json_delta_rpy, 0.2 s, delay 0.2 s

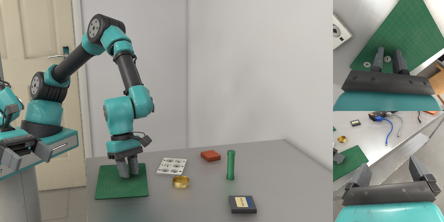R 572 -313 990, 94 3 -35, 10 -98 18, 94. L 679 -58 875, 24 -8 -97, -32 -95 0, 25. Camera 1354 -868 1375, -53 80 -28, 84 55 -2

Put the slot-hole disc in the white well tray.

{"left": {"position": {"x": 0.1, "y": 0.1, "z": -1.5}}}
